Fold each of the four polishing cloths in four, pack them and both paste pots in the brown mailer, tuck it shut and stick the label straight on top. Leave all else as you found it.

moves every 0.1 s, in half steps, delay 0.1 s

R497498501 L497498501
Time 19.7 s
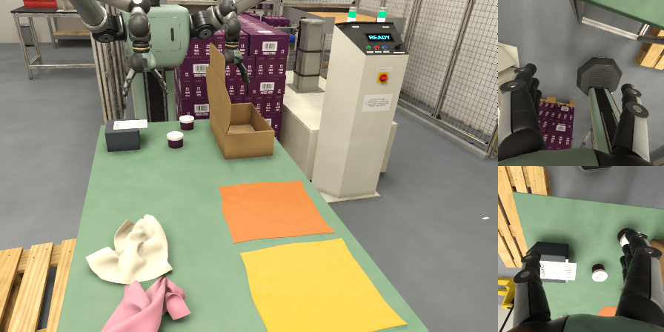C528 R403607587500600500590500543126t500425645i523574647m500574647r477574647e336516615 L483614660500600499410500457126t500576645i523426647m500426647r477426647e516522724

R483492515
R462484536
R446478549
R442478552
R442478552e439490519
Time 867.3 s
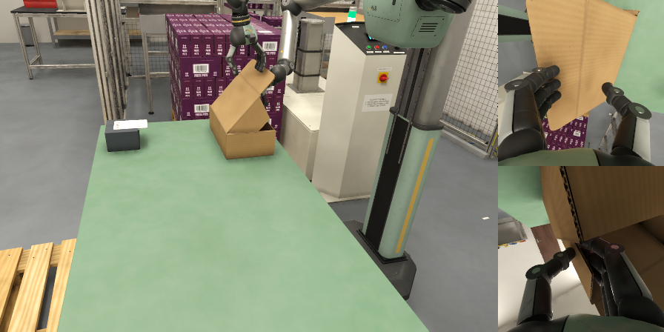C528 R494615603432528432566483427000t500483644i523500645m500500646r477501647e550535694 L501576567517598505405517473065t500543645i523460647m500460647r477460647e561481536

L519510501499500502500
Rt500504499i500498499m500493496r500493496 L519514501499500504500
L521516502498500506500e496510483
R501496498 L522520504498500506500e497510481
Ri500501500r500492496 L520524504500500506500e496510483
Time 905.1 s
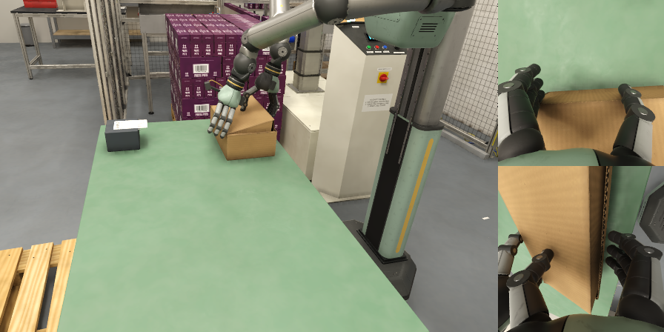C528 R510618574468594490590533528085t500447645i523549647m500549647r477549647e528505640 L474621547458590488486507599120t500570644i523432646m500432647r477432646e558519519

R510518502t500507500 Lt500499501
R508516501t500507500
R506512500 Lr500501500
R504510501t500507501
R504506501
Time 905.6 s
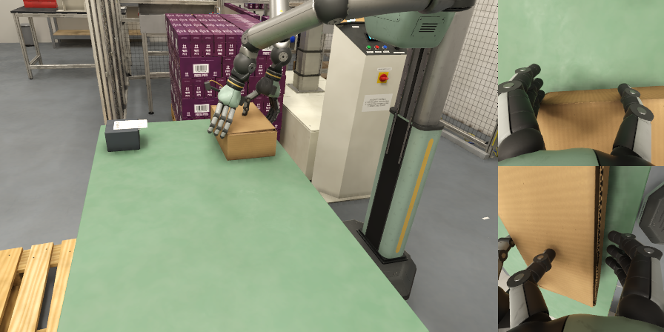C528 R511622574468594490590533528082t500450644i523549647m500549647r477549647e528508639 L474621547458590487486507599120t500570645i523432646m500432647r477432646e558519519

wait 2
R504502501
R504504501t500504500
hold
R504504501
R502504501
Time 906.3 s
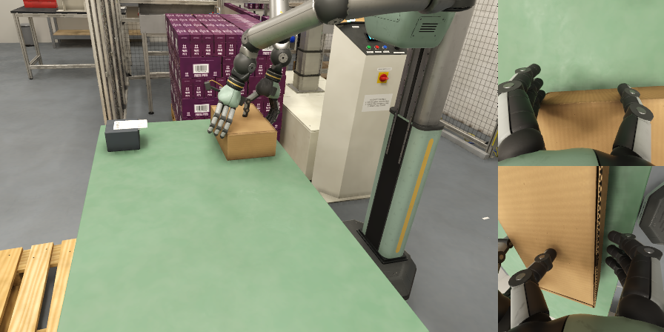C528 R511623574468594490590533528080t500451645i523549647m500549647r477549647e528509639 L474621547458590487486507599119t500570645i523432646m500432647r477433646e558519519

R502504501t500503500
hold
Rt500502500
hold
hold
Rt500501500
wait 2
R504498501
R502496501t500501500
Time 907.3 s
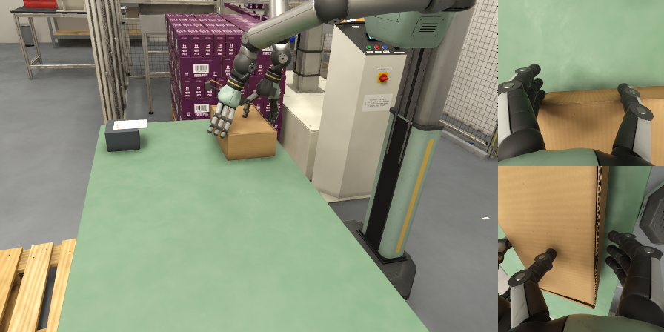C528 R511623574468594490590533528080t500451645i523549647m500549647r477549647e528509639 L474621547458590487486507599119t500569645i523432646m500432647r477433646e558519519

R502492501
R503486499
R503484499t500499500
R503486499
R503486499
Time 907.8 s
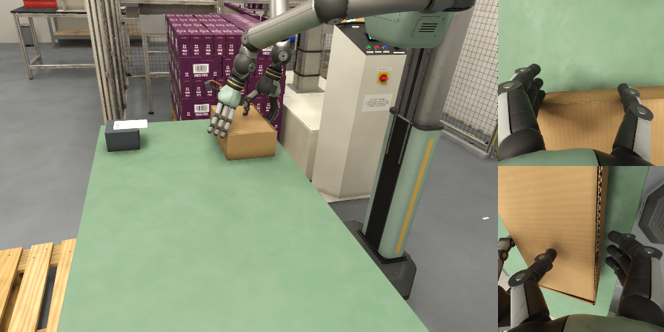C528 R511621574469595490590533528080t500451645i523549647m500549647r477549647e528508640 L474621547458590487486507599119t500569645i523432646m500432647r477433646e558519519

R501486498e500486494
R500488500e500488496
R503490499
hold
hold
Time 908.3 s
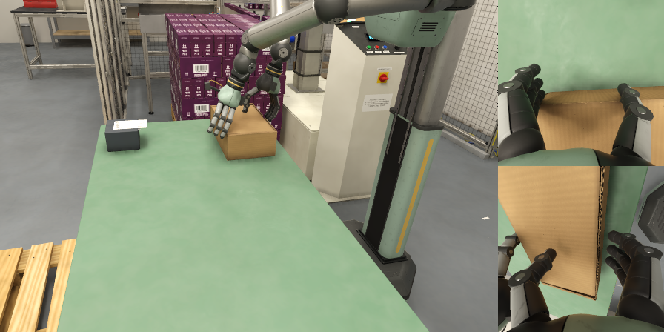C528 R511618574469594490590533528081t500451645i523549647m500549647r477549647e528505640 L474621547458590487486507599119t500569645i523432646m500432647r477433646e558519519

R502498501
hold
hold
hold
R503498499
R503498497
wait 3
R502494501 L503484497
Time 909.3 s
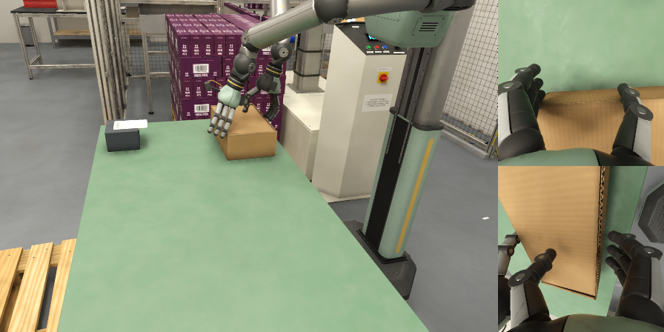C528 R511618574469595490590533528081t500451645i523549647m500549647r477549647e528505639 L474621547458590487486507599119t500569645i523432646m500432647r477433646e558519519

R502486501 L500466494
R502478501 L500450489500498500500
R501474503 L503444488502494501500
R501472503 L506448485506486500500
R503472503 L509458482507480499500
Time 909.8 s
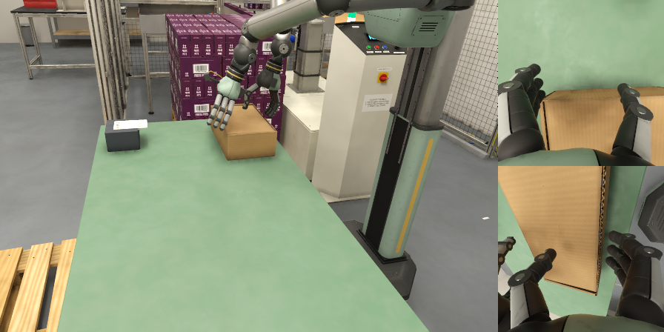C528 R511614574469594490590533528081t500451645i523549647m500549647r477549647e528502641 L473612545458590487484507598119t500569645i523432646m500432647r477433646e558513516

R500472504 L513464484507476499500
R500472504 L514468482509476499500
R500474504499500504500 L516472481509476499500
R499472504499502508500 L520472478509476499500
R496472505499502508500 L522474478507476499500
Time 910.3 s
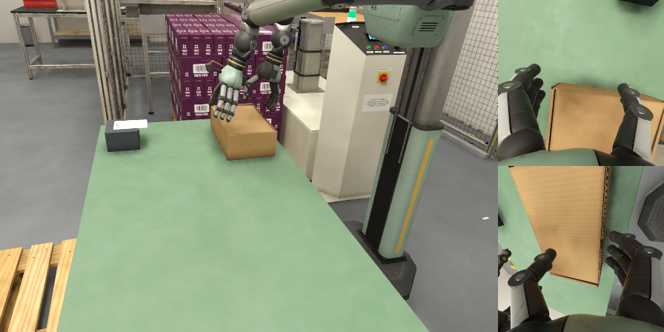C528 R510607576467594489590535528081t500451645i523549647m500549647r477549647e529497644 L477602540462591486461498592119t500569645i523432646m500432647r477433646e560507508

R493476506499500508500 L522476478507476499500
R491476507497500507500 L522476478509476499500
R489476506497500507500 L521478480508476501500
R488476504497502507500 L521480480507476499500
R490478504499502508500 L520482482507476499500
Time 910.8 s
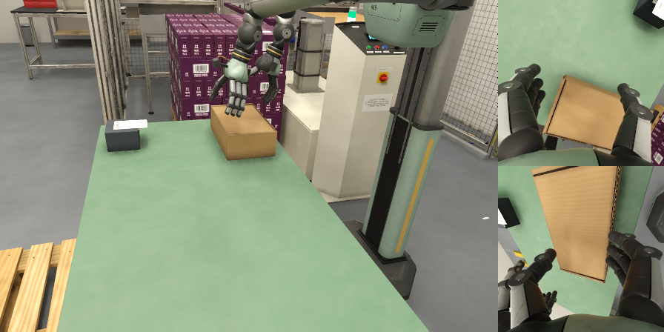C528 R508601577461591488587541527081t500451645i523549647m500549647r477549647e529494646 L481597534465593485443492582119t500569645i523432646m500432647r477433646e561505502

R487478506499500508500 L520482487509476499500
R485478505499500508500e503486508 L520482487509474499500
R486480503497502507500e503486503 L518484488509476499500
R486480503497502507500 L517482490507476499500
R485480500496500509500 L516482491507476499500
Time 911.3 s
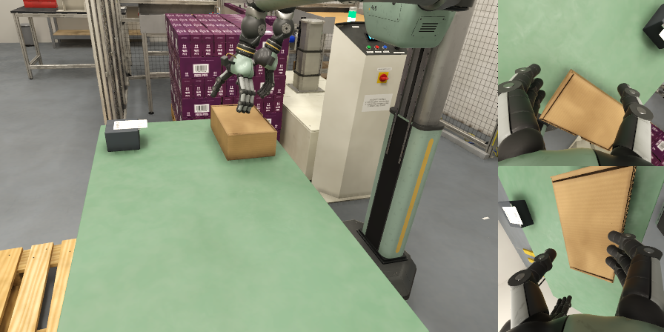C528 R503595578454588486584548524081t500451645i523549647m500549647r477549647e530490649 L486592530470594485424486564119t500569645i523432646m500432647r477433646e563504496

R485482500498500510500 L516484491509476499500e502492494
R484482502499500508500 L517484490509476499500e501482496
R483482500499500508500 L517484490507476499500e503478497
R481482499497502507500 L518484492509476499500e504478495
R481484499497502507500 L518484492509476499500e505484493
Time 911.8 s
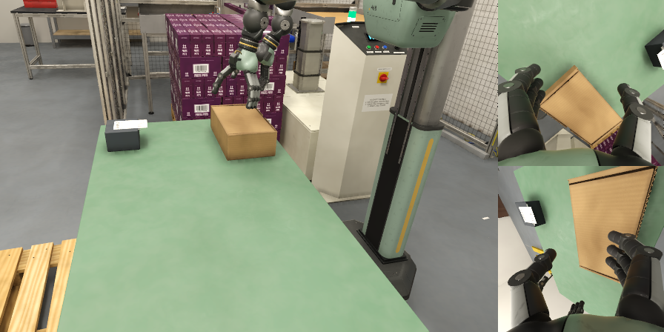C528 R498590578448584485580554524081t500451645i523549647m500549647r477549647e530488650 L490588528474596486413483546119t500569645i523432646m500432647r477433646e564500494

R481484499499500508500 L518486492509476499500e505484493
R481484499499500508500 L518486492507476499500e503484497
R481486499497500507500 L518486492507476499500e506478496
R479488498497500507500 L517486494509476499500e506476496
R479488498497502507500 L517488494509476499500e506478496
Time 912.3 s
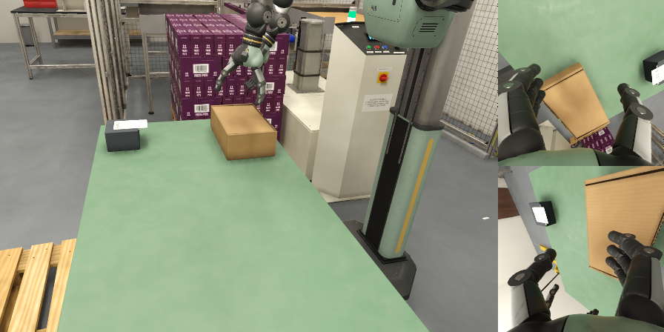C528 R492587578442580484577560522081t500451645i523549647m500549647r477549647e531487651 L494585526478597488405481524119t500569645i523432646m500432647r477433646e567494491

R480488496499502508500 L519488495509476499500e507480494
R480490496499500508500 L517490494509476499500e505490493
R478490496497500507500 L519490495507476499500e506496491
R478492496497500507500 L518490499507476499500e504494495
R478492496500500506500 L518490499509476499500e507486494
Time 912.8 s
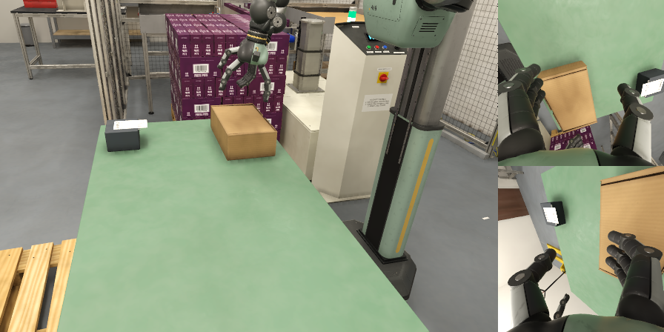C528 R486584576437575482572566520081t500451645i523549647m500549647r477549647e531487651 L499582524481598491402481500119t500569645i523432646m500432647r477433646e569490488

R480492496498500506500 L518492499509476499500
R481492494497500507500 L517494500509476499500
R484494496 L514496501506480500500
R489496496499500504500 L511496500504486500500
R494496498
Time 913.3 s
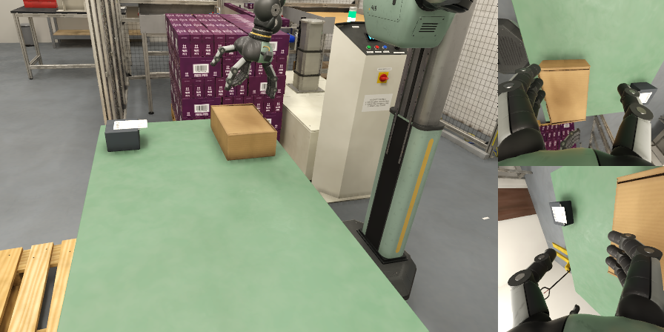C528 R479582575433571481569570519081t500451645i523549647m500549647r477549647e530488651 L502581524483598495404482477119t500569645i523432646m500432647r477433646e571488485

hold
L504498501
hold
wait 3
L504500500
hold
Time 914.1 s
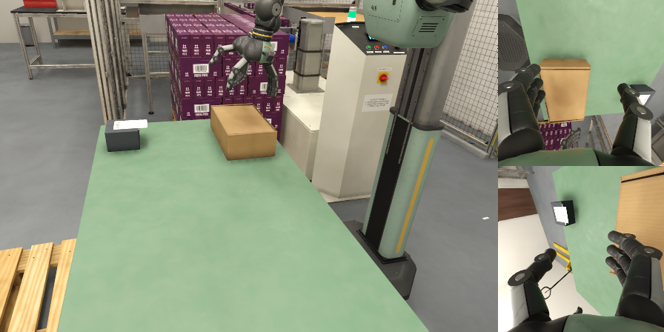C528 R478582575432571481568571519081t500451645i523549647m500549647r477549647e530488651 L503580524483599496405483474119t500569645i523432646m500432647r477433646e572488484

hold
hold
B503500500
B512500500
B523500500
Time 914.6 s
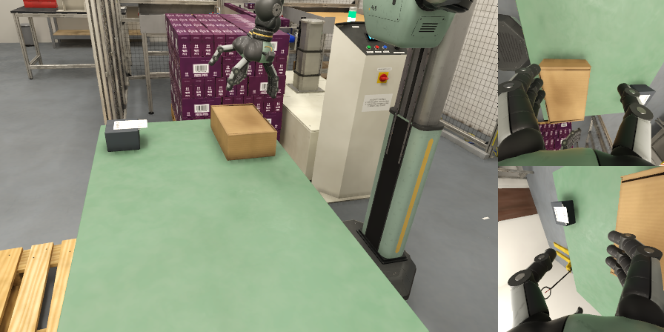C528 R478582575432570481568571519081t500451645i523549647m500549647r477549647e530488651 L503580524483598496405483474119t500569645i523432646m500432647r477433646e571488484

L494502498 B531500500
R492506499 B533500500
B529500500
B519500500
hold
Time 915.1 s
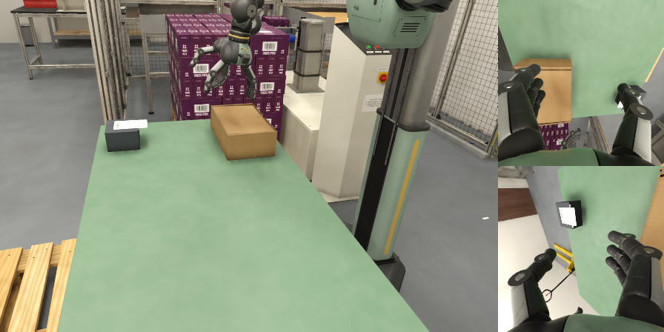C528 R460583570432571481569570519081t500451645i523549647m500549647r477549647e514488647 L484582519484599496405484474119t500569645i523432646m500432647r477433646e555488480

hold
hold
hold
hold
hold
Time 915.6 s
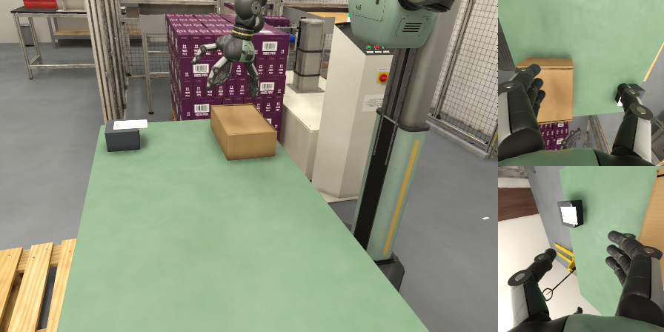C528 R463581571432570481568571519081t500451645i523549647m500549647r477549647e514488647 L488580520483598495405482474119t500569645i523432646m500432647r477433646e556488480

hold
hold
hold
hold
R502500501 L502500501
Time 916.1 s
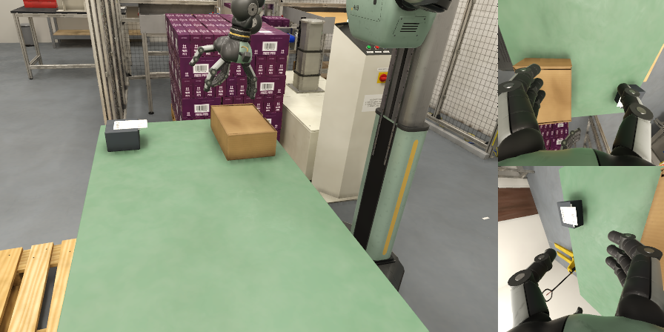C528 R462582571432571481568571519081t500451645i523549647m500549647r477549647e514488647 L487580520483598496405483474119t500569645i523432646m500432647r477433646e555488480

R498512499e499516497 L500512500e496516505
R500528500e499532497 L500528500e496532505
R502542501e499544497 L502542501e496544505
R504548501e499550497 L502548501e496548505
R504548501e499550497 L504548501e497550503
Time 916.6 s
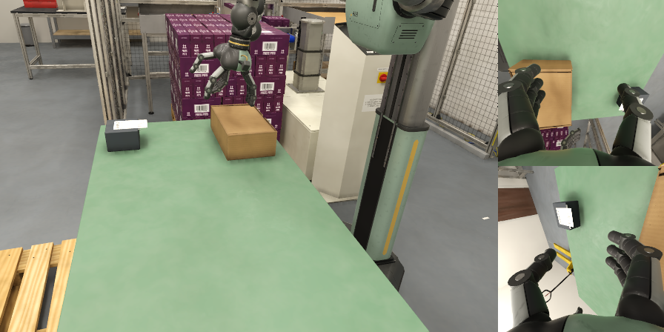C528 R462591571432571481568571519081t500451645i523549647m500549647r477549647e514496646 L487590520484599496405483474119t500569645i523432646m500432647r477433646e555497480

R504542500e499548497 L504542501e497548503
R503540499e499546497 L504540500e497544503
R502538501e499542497 L503538499e497542503
R502526501e500534500 L502526501e499534504
Re502522501 L502512501e499522504
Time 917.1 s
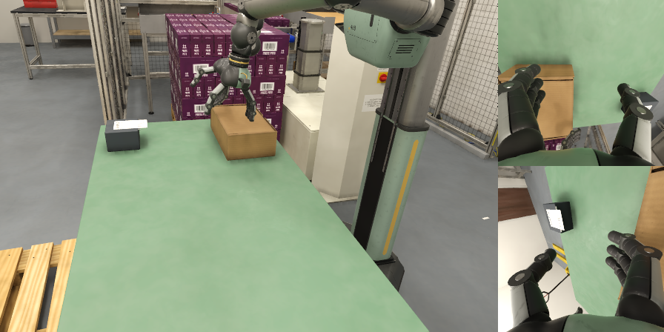C528 R462601571432571481568571519081t500451645i523549647m500549647r477549647e514506646 L487600520483599496405483474119t500569645i523432646m500432647r477433646e555506480

R502498501
hold
hold
hold
R494504498499500502500t500501500i500498500m500499500r500499500
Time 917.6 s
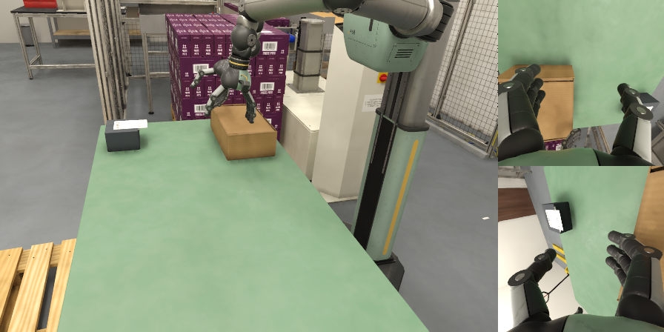C528 R462602571432571481568571519081t500451645i523549647m500549647r477549647e514508647 L487600520483598496405483474119t500569645i523432646m500432647r477433646e555508480

R484508496499500504500t500505500i500495500m500495500r500495500
R473510493498500506500t500508500i500492500m500492500r500492500
R464512492500500506500t500511500i500490500m500489500r500489500
R462516491499500508500i500489500m500488500r500488500
R462518491497500507500t500508500i500488500m500488500r500488500
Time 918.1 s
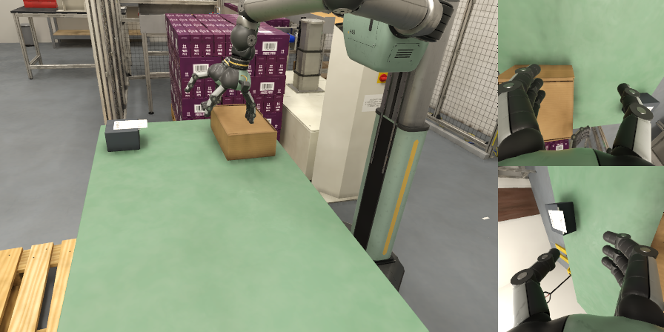C528 R455605569429568480565574518064t500458645i523540647m500540647r477540647e513511645 L487601520483599496405483474119t500569645i523432646m500432647r477433646e555508480

R463518490497500507500t500508500i500488500m500488500r500488500e494534489
R465516490497500507500t500510500i500490500m500494500r500495500e495540496
R464516492497500507500t500510500i500495500m500495500r500495500e495536491
R464518494498500510500t500505500i500496500m500496500r500496500
R464518492498500510500t500505500i500498500
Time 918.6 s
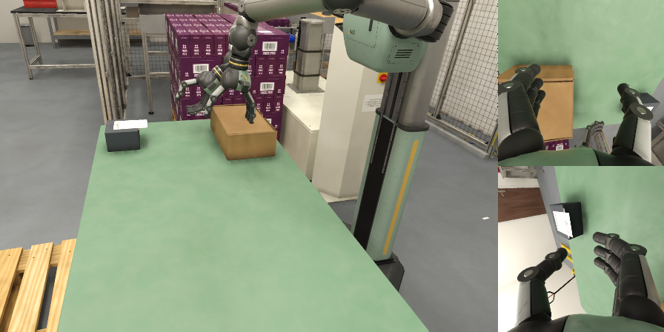C528 R444610566424562479560578516040t500470645i523526647m500528647r477528647e512519643 L487600520483598496405483474119t500569645i523432646m500432647r477433646e555508480

R465520490497500507500t500504499i500497499m500497499r500498499e496536483
R463518490498500506500t500501500i500499500m500499500r500499500e496542488
R464522492t500501500e500542485
R464522492499500504500
R464522492498500506500
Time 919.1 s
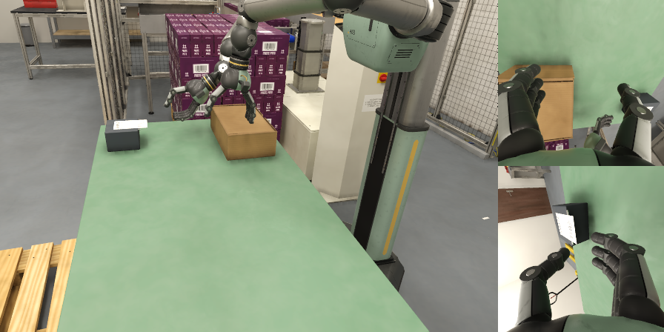C528 R433616563421558478556582515034t500473645i523524647m500525647r477525647e512528639 L487601520483598496405483474119t500569645i523432646m500432647r477433646e555508480

R467522491
R467522491499500504500
R467522491499500504500
R468522494499500504500e507548473
R474518496e507548481
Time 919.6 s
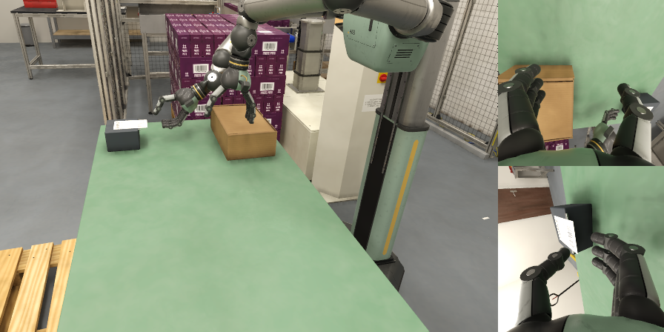C528 R423622560419554478552584514034t500473645i523524647m500525647r477525647e512536632 L487601520483598496405483474119t500569645i523432646m500432647r477433646e555508480

R484512498499500502500e507534483
R492504499e505516483
R500500500499500502500
hold
hold
